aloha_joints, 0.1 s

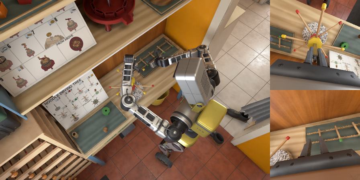R joints 58 54 -77 111 19 -66 -103, 549 -250 152, 75 -11 -65, -14 -99 0, 26. L joints 99 7 -93 64 -81 92 -129, 522 12 273, 0 0 -100, 8 100 0, 14. Torso joints 490. Base. Camera 41 527 1471, 29 -33 -90, -78 -62 -2
[1.725, 0.127, -1.623, 1.109, -1.418, 1.611, -2.246, 0.13, 1.006, 0.948, -1.340, 1.932, 0.340, -1.152, -1.793, 0.23, 0.490, 0.000, 0.000, 0.000]

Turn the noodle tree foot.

[1.727, 0.130, -1.614, 1.115, -1.421, 1.620, -2.355, 0.00, 0.968, 0.943, -1.349, 1.863, 0.289, -1.105, -1.761, 0.23, 0.491, 0.000, 0.000, 0.000]
